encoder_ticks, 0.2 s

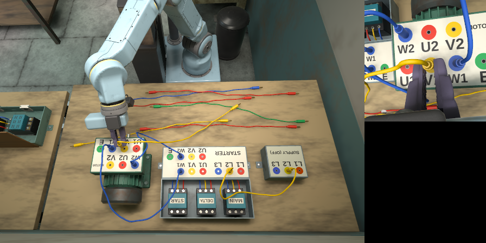R joints 132 20 17 80 6 54 -56, -178 -558 199, 4 -66 -75, -100 -8 1, 10. Torso joints 292. Base. Camera 13 -753 779, -3 40 -92, 100 -1 -4
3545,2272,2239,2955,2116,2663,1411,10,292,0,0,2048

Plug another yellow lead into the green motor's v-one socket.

3545,2272,2239,2955,2115,2663,1412,0,292,0,0,2048
